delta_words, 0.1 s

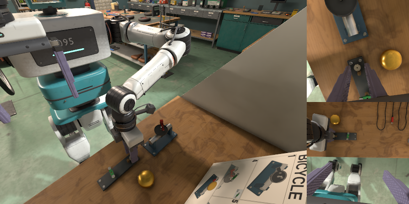R -259 210 257, 0 100 0, -79 0 -61, 128. L -86 489 291, 0 100 0, 58 0 -82, 34. Base. Camera 529, -1 63 78, 100 1 0

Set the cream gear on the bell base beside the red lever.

L right 0 ccw 1 B500500500
